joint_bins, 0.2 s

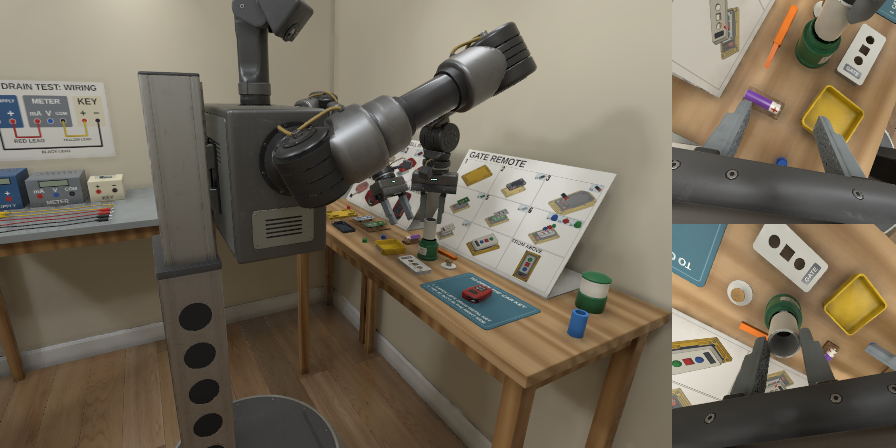R joints 118 8 -113 104 -65 23 140, 485 -64 113, -1 0 -100, -71 70 0, 32. L joints 103 33 -108 120 -41 -4 -78, 484 62 76, 15 -54 -83, -96 -27 0, 66. Torso joints 620. Base. Camera -163 -807 412, 42 85 -32, 90 -44 2

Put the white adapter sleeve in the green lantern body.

126 128 126 129 130 125 129 60 128 128 128 128 128 128 128 153 128 128 128 128
